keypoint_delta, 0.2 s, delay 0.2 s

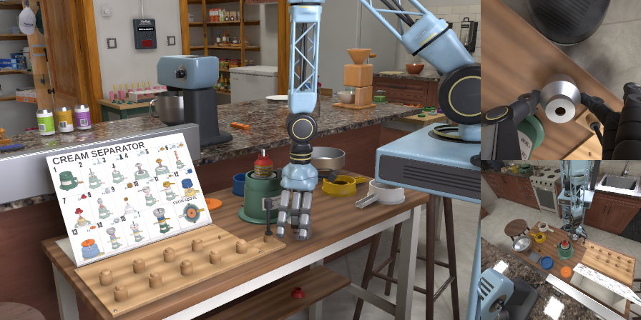R 156 538 1211, -1 100 -1, -29 -2 -96, 67, tips 0 -47 176, 30 115 165, 0 43 178, -30 115 165. Base. Camera 573, -1 28 96, 100 3 0

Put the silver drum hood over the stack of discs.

R499437502496500485504500513t500510499i500490507m500487498r500487508 B500500500
